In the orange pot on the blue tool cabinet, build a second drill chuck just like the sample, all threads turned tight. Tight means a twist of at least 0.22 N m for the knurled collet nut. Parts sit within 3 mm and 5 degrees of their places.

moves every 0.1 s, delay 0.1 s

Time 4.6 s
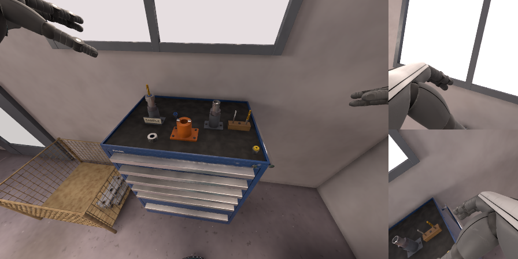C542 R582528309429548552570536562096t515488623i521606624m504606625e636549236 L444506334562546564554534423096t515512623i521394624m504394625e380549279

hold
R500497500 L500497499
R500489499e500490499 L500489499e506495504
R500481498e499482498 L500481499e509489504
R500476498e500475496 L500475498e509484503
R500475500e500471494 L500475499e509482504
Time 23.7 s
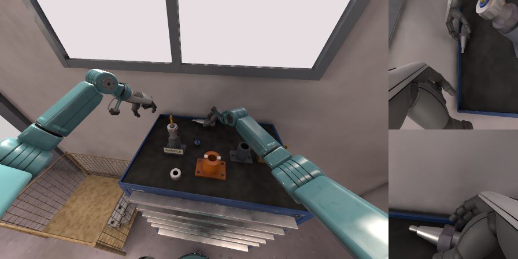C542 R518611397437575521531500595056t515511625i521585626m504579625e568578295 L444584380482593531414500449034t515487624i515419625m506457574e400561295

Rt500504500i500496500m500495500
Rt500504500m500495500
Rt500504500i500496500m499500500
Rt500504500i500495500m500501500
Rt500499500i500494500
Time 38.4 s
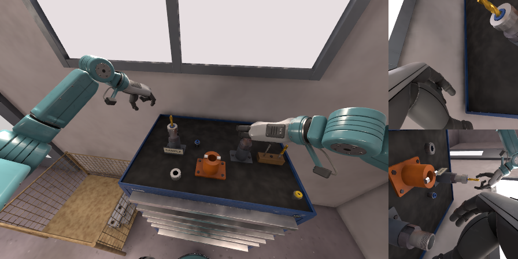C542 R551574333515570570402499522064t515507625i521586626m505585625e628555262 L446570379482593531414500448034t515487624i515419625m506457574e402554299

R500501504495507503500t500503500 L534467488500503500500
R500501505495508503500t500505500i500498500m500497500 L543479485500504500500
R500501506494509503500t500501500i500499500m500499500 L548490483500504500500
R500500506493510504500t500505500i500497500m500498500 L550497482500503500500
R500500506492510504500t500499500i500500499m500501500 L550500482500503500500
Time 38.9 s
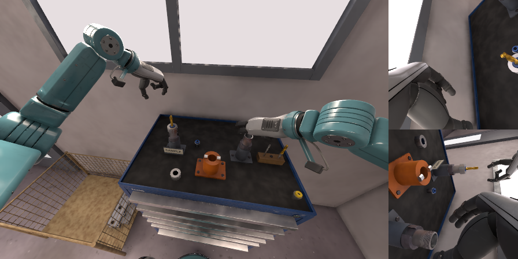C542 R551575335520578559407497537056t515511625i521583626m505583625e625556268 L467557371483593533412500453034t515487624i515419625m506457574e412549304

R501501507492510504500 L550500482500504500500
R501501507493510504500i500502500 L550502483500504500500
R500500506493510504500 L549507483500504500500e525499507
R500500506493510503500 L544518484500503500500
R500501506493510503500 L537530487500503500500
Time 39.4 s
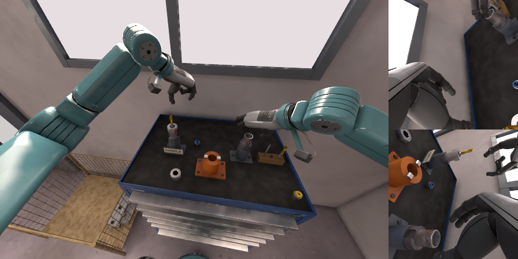C542 R551575338524587543416496554058t515511625i521584626m505583625e620557274 L494560362485593534409500459034t515487624i515419625m506457574e425550308

R500501506494509503500 L525542491
R501501505495508503500 L514548495
R500501504495507503500 L507552497
R500500504495506503500 L503552498
R500500504497505502500 L502546499
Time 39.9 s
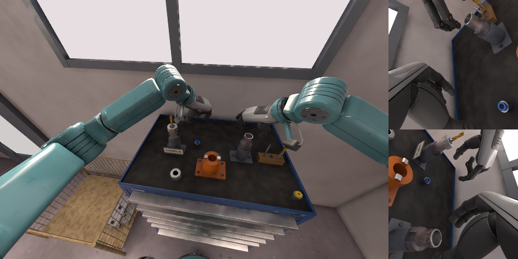C542 R552576340524593529426499567058t515511625i521584626m505583625e617557278 L504584358485593534408500461034t515487624i515419625m506457574e427564305

R501500503498504501500 L502537499
R501501502498503501500 L501527500
R500500501498503501500 L501518500
R500500501 L500509500
hold
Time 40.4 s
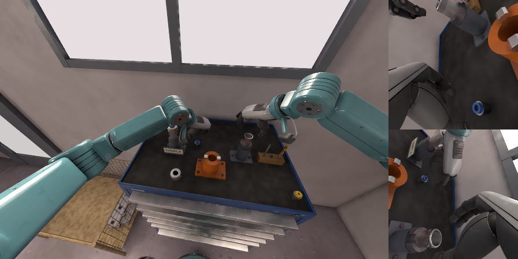C542 R552576341524594523430500572058t515511625i521584626m505583625e616557280 L505600358485593534408500461034t515487624i515419625m506457574e427571303

hold
L500500500
R500501500t500503500i500498500m500497500
R500506500t500505500i500495500m500495500
R500512500
R500517500t500504500i500495500m500495500
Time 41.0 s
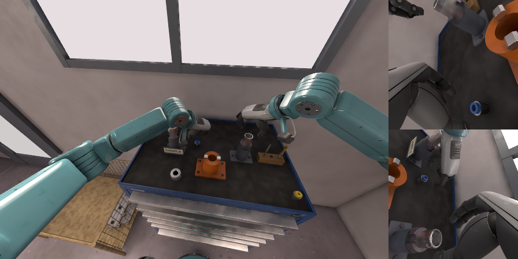C542 R552578341524594523430500572052t515514625i521581626m505580626e616558279 L505600358485593534408500461034t515487624i515419625m506457574e427571302

R500519499t500504500i500495500m500495500
R500517500t500504500i500494500m500495500
R500514500t500504500i500494500m499495500
R501510500t500504500i500494500m499495500
R500507500t500505500i500494500m500495500
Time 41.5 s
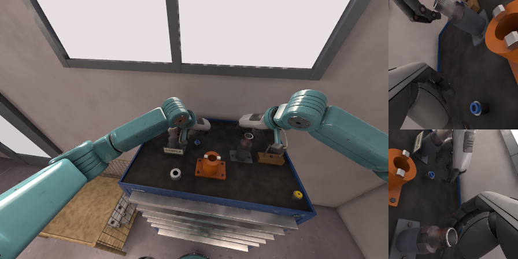C542 R552587341524594523430500572038t515519625i521572626m504573625e616562277 L505600358485593534408500461034t515487624i515419625m506457574e427571302

Rt500505500i500494500m500495500
R500501500t500505500i500494500m500495500
Rt500505500i500494500m500495500
Rt500501500i500499500m500494500
Rt500506498i500494498m500498499
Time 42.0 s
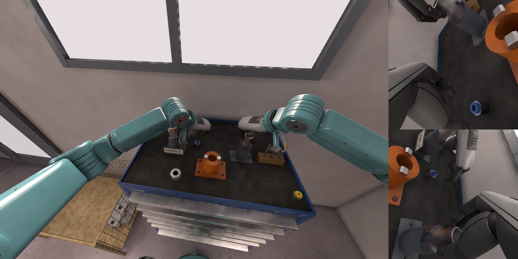C542 R552588341524594523430500572027t515524625i521566626m504566626e617562277 L505600358485593534408500461034t515487624i515419625m506457574e427571302

Rt501516496i500488496m500495498
Rt502526492i499482494m500493496
Rt501521494i499486496m500494498
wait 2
R500493500t502520494
R500485501
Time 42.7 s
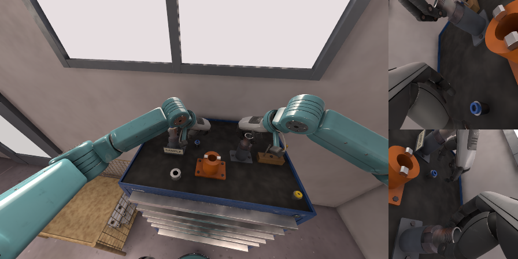C542 R552588341524594523430500572024t515526624i521565626m503565626e617562277 L505600358485593534408500461034t515487624i515419625m506457574e427571302

R499474501t501521494i499484495m501493497
R499465499t502524493i499482494m501492497e498482509
R498454499t502526491i499481493m501491496e497477512
R496451498500499500500t502528491i499480493e494476514
R493462496500493500500
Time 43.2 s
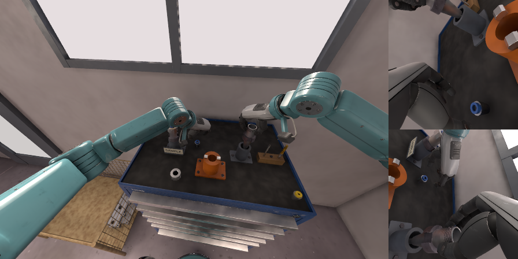C542 R551571341524594523430500572024t516526624i521565626m504565625e615552282 L505600358485593534408500461034t515487624i515419625m506457574e427571302

R491477495500486500500
R490487494500483500500
R489490494500482500500
R488492494500482500500
R488493494500482500500
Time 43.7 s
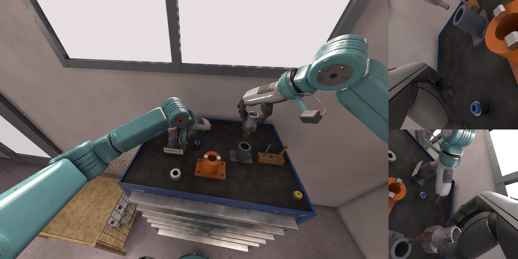C542 R546561338517594529413500550024t516526625i521565626m504565625e613550284 L505600358485593534408500461034t515487624i515419625m506457574e427571302

R488495494500482500500
R488495494500482500500
R488496493500482500500
R487496493500482500500
R487497494500482500500
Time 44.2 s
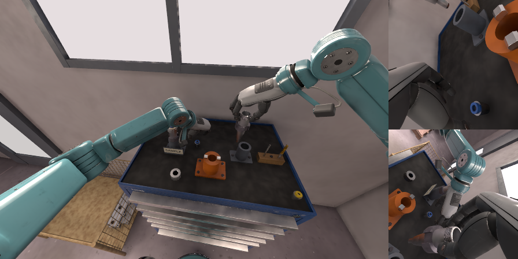C542 R539559335506594533402500518024t516526625i521565626m504565625e611550286 L505600358485593534408500461034t515487624i515419625m506457574e427571302

R487497494500482500500
R488499493500482500500
R487500493500482500500
R487500494500483500500
R487501494500483500500
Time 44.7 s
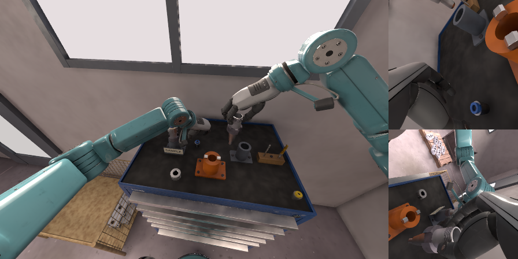C542 R532559332495594533401500484024t516526625i521565626m504565625e605552290 L505600358485593534408500461034t515487624i515419625m506457574e427571302

R488502494500482500500
R488502494500482500500
R488502494500482500500
R488502494500482500500
R488503494500482500500
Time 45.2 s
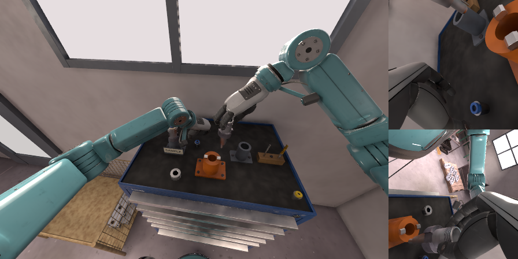C542 R525560329484594529412500452024t516526625i521565626m504565625e598553295 L505600358485593534408500461034t515487624i515419625m506457574e427571302

R489503495500483500500
R490502495500485500500
R491501496500487500500
R494501497500491499500
R496501498500494499500
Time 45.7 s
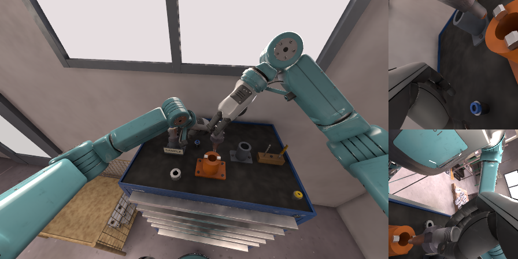C542 R519562326476594523429500430024t516526625i521565626m504565625e591554298 L505600358485593534408500461034t515487624i515419625m506457574e427571302

R498500499500497500500
hold
hold
R500503499500500499500
R499508499499500498500
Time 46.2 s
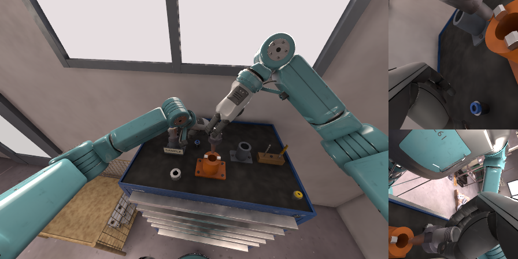C542 R518563326476594522432500427024t516526625i521565626m504565625e590554299 L505600358485593534408500461034t515487624i515419625m506457574e427571302

R498515500e502504498
R499520500499500499500
R500525500
R500528499
R500525499
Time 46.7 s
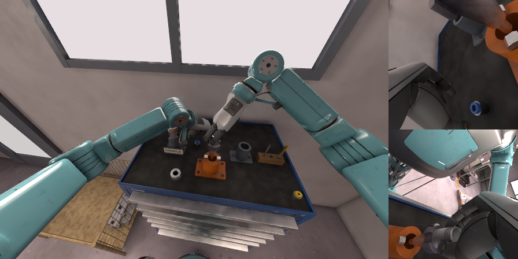C542 R518574326478595521432500427024t516526625i521565626m504565625e591560297 L505600358485593534408500461034t515487624i515419625m506457574e427571302

R500521499
R500515500
R500510500
hold
hold
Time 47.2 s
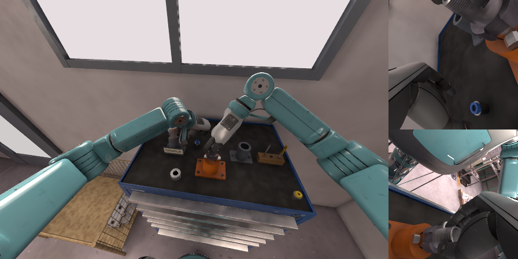C542 R518584326478595521432500427024t516526625i521565626m504565625e591564295 L505600358485593534408500461034t515487624i515419625m506457574e427571302

hold
hold
R501499500
R501501500
R500503499
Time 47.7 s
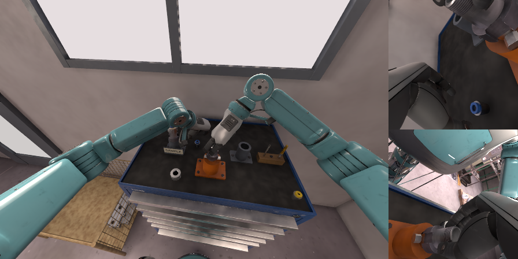C542 R518584326478595521432500427024t516526625i521565626m504565625e592564295 L505600358485593534408500461034t515487624i515419625m506457574e427571302

R500504499
R500504500
R500505500
R500499500
R500498500
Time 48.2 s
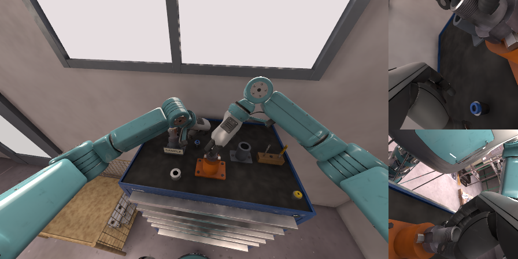C542 R518585326478595521432500427024t516526625i521565626m504564625e592565295 L505600358485593534408500461034t515487624i515419625m506457574e427571303

hold
hold
hold
hold
R499499500
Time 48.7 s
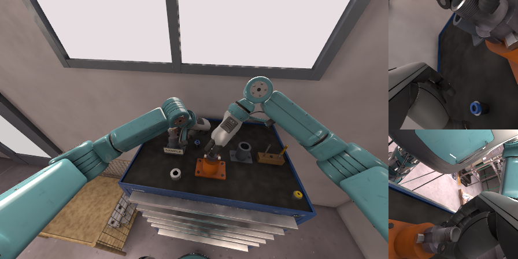C542 R518586326478595521432500427024t516526625i521565626m504565625e592565294 L505600358485593534408500461034t515487624i515419625m506457574e427571302

R498500500
R499500499500495500500
R501499499500492500500
R502499499500498500500
R501499500500507500500
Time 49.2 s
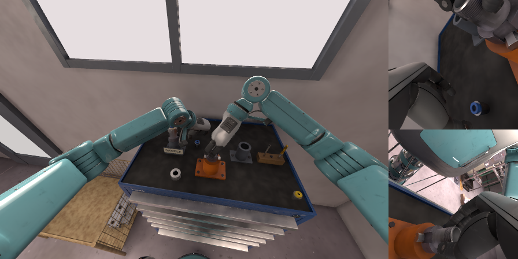C542 R518586326477595519436500423024t516526625i521565626m504565625e591565295 L505600358485593534408500461034t515487624i515419625m506457574e427571302

R500499500500511500500
R499499500500510500500t501527490
R499499500501502500500
R500499500500494501500
R500499500500494501500
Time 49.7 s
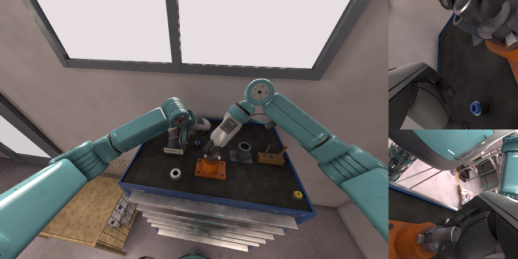C542 R518586326478595521430500428024t515526624i521565626m504565625e592566294 L505600358485593534408500461034t515487624i515419625m506457574e427571302

hold
hold
hold
R500500500
R500502500
R500503499
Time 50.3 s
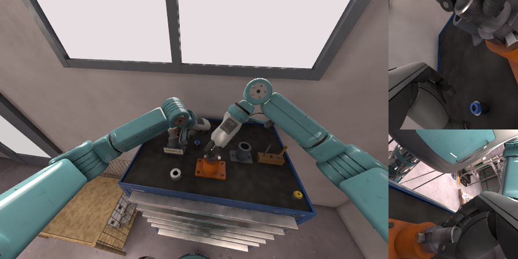C542 R518587326478595521432500427024t515526624i521565626m504565625e592566294 L505600358485593534408500461034t515487624i515419625m506457574e427571302

R500503499
hold
R500501500500500499500
hold
hold
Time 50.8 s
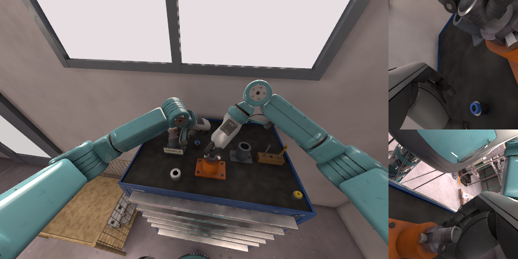C542 R518588326478595521432500427024t515526624i521564626m504565625e592566294 L505600358485593534408500461034t515487624i515419625m506457574e427571302

R500503500t501514496i499490497m500495498
Rt500501500i500500501m500500501
Rt500499500i500501500m500501500
Rt500499500i500502500m500502500
R499497500t500499499i500502499m500502499
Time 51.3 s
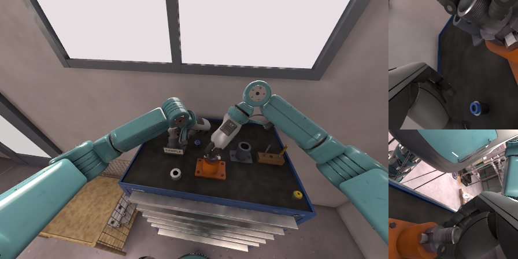C542 R518588326478595521432501427028t515523624i521566626m504566625e592567294 L505600358485593534408500461034t515487624i515419625m506457574e427571302

R500490500t500498500i500503500m500503500
R500482500t500493500i500509500m500508500
R500477500t501489500i500512500m500512500
R500478500t501493500
R500484500
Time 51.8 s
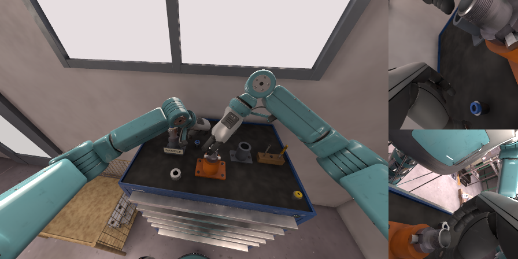C542 R518579326478595521432501427049t515514624i521578626m504577625e591562296 L505600358485593534408500461034t515487624i515419625m506457574e427571302

R500491500
hold
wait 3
Rt499498501i499504501m500496499
Rt500490501i498512501m501483489
Rt500481500i496520499m501470471
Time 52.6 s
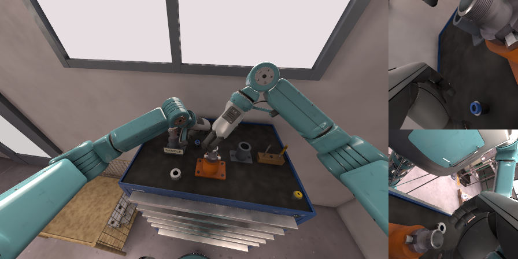C542 R518577326478595521432501427052t515512625i521582626m504577624e591561296 L505600358485593534408500461034t515487624i515419625m506457574e427571302

Rt500478498i495521497m502470458
Rt500483498m501484464
Rm501494479
Rm501499492
Rm500499496
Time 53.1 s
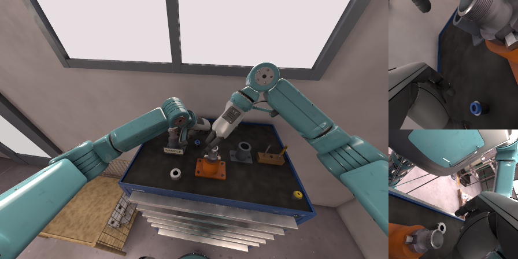C542 R518577326478595521432501427072t515488623i515605624m506544577e591561296 L505600358485593534408500461034t515487624i515419625m506457574e427571302

Rt500505501i500495501 Lt500498500i500501500
R505498501500501500500t500511501i500489501 L500504500t500494500i500505500
R513495502500502500500t500515501i500485501 L500510500
R523495503500504500500t500513500i500486500 L500515501t500495500i500505500
R531496504500506500500t500512500i500487500 L500517501t500496500i500504500
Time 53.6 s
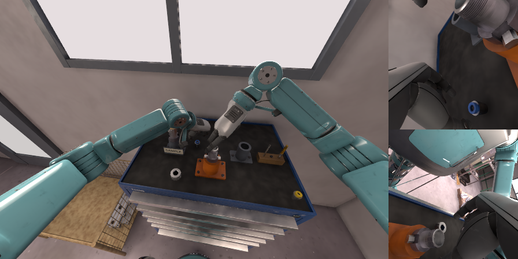C542 R522576326479595522430501428052t515500624i515592625m506544574e594561295 L505603358485593534408500461027t515482624i515423625m506457574e427573302

R539497504500511501500t500513500i500487500 L500517500t500497500i500504500
R545498505500516501500t500514500i500487500e537498476 L499515500t500496500i500504500
R548500506501518500500t500502500i500498500e537496473 L500511500t500496500i500504500
R549500506501517500500t500505500i500496500m500500498 L500507499t500496500i500504500
R549500506500515500500t499500500m501500500 L500503500t499496500i499504500
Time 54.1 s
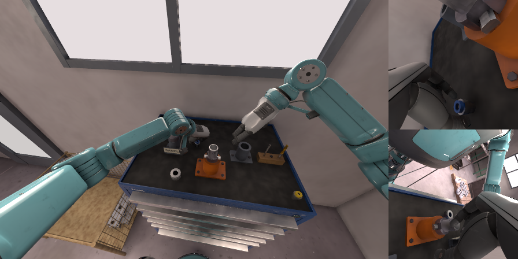C542 R544575330484595527415501448031t515515624i515577625m506544574e612560282 L505610358485593534408500461019t516477624i516429625m506457574e427576300

R549500506500515500500t500503500 L500502500t499496500i499504500
R549500506500515500500t500504500m500500501 Lt500496500i500504500
R550501506500516500500i500497500 Lt500495500i500505500
R548504506500517500500t501500500i499500500 Lt500495500i500505500
R546508506501517500500t500501500i500499500 Lt500500499i500501500
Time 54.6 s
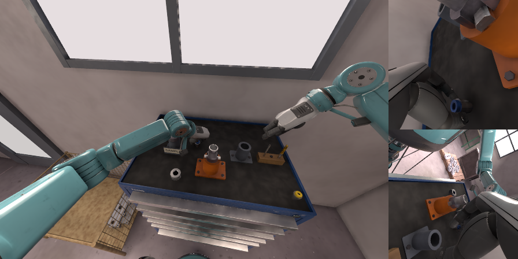C542 R572575333492595531403500475024t515519624i516573625m506544574e624557268 L505611358486593534408500461012t515472625i515434626m506457574e427576300

R539513505501513500500t500501500i500501500 Lt501496499i501504499m500500499
R530518503e509497483 Lt501492498i501508498m500500497
R519518503500503499500 Lt501489497i501510497
R510516502 Lm500500497
R504511500 Lt500489497i501510497m500500497
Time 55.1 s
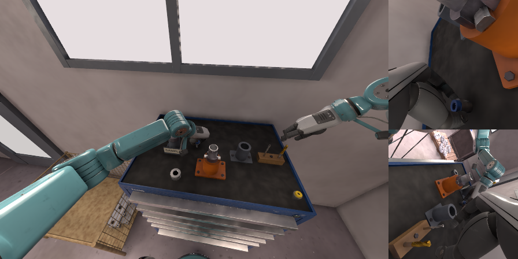C542 R588583335497594533400500491024t515520624i515574625m506544574e629557259 L505611358485593534408500461010t516471624i515436625m506456572e427576300

R501504500500500500500 Lm500500497
Lm500500497
Lm500500497
L500499500
L500495500m500500497
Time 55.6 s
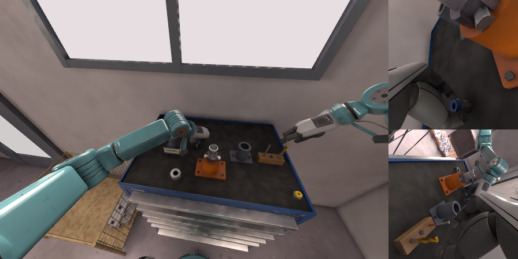C542 R589585335497595532400500491024t515520624i515574625m506544574e629557259 L505611358485593534408500461010t515470624i515436625m506456567e427576300

L500488500
L501479499
L501470497m500499498
L503462493500504500500
L505455488500509500500
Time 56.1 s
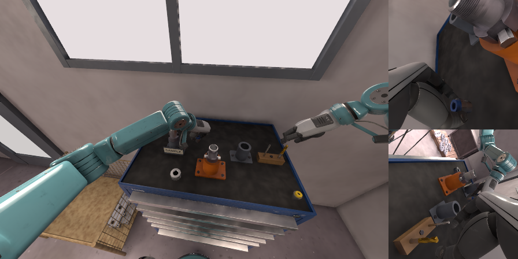C542 R589585335497595533400500491024t515520624i515574625m506544574e629557259 L505598357486593534407500463010t515470624i515436625m506455563e427571303

L506452483500512500500
L507452480500514500500
L508457477500516500500
L510464474499517500500
L510478473499518500500
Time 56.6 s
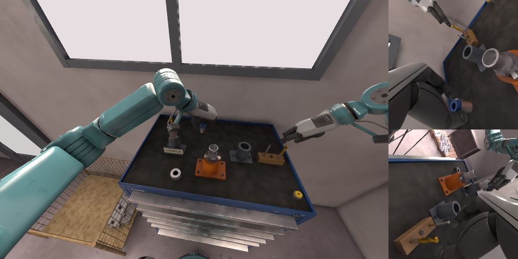C542 R589585335497595533400500491024t515520624i515574625m506544574e629557259 L510575345496593537401500490010t515470624i515436625m506455563e427560307

L510491473500518500500
L510499473500518500500
L510502474499518500500
L509503477499516500500
L508503480500513500500
